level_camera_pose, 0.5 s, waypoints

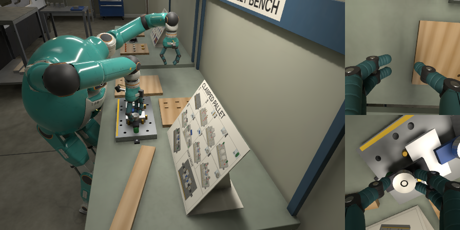R -149 568 824, 0 100 0, 31 0 95, 38, tips 0 -28 146, 12 27 147, -12 27 147. L 2 488 1264, -1 100 0, -98 -1 -18, 36, tips 0 28 146, 12 -26 146, -12 -26 147. Base. Camera 663, 2 56 83, 100 -3 0
R463642456500600500531500595038t500500500i500500500m500500500 L501622566499600500402499482036t500500500i500500500m500500500 B500500500

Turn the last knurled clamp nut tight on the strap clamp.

R463642456500600500428500570038 L501622566499600500402499482037
